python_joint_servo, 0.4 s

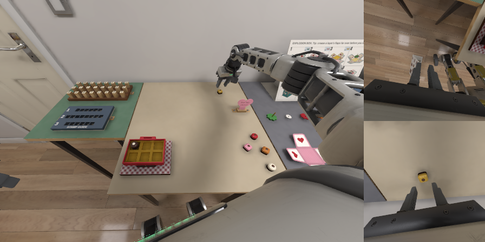R joints 77 45 -84 44 -96 63 6, 614 -455 857, 30 -4 -95, 12 99 0, 38. L joints 89 85 -85 128 -88 93 -157, 321 339 956, 0 0 -100, -33 -94 0, 18. Torso joints 396. Base. Head -20 50. Camera 112 -26 1264, 60 -22 -77, -34 -94 0
right.servo_j([1.344, 0.794, -1.467, 0.771, -1.672, 1.107, 0.106])
right.gripper.move(0.038)
left.servo_j([1.546, 1.492, -1.488, 2.226, -1.539, 1.616, -2.741])
left.gripper.move(0.018)
torso.move(0.396)
base.move(0.000, 0.000, 0.000)
head.move(-0.347, 0.874)

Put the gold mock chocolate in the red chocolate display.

right.servo_j([1.341, 0.797, -1.463, 0.775, -1.665, 1.101, 0.070])
head.move(-0.344, 0.874)
